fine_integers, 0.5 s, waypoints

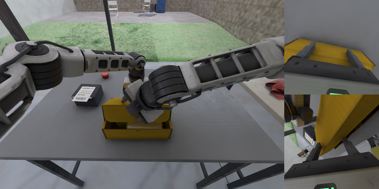R 379 37 161, 40 41 -82, -58 -58 -57, 71. L 535 23 59, 0 0 -100, 0 -100 0, 101. Base. Head 0 42. Camera 123 0 464, 74 0 -67, 0 -100 0
37868,3727,16142,-23682,9794,-2951,7054,53549,2339,5891,-31401,-5,-15,10068,0,0,0,-12,7342

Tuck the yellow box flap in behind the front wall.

36678,3036,12870,-23667,9762,-3039,5505,53519,2332,5842,-31456,-42,2,10068,18,0,0,-9,7341
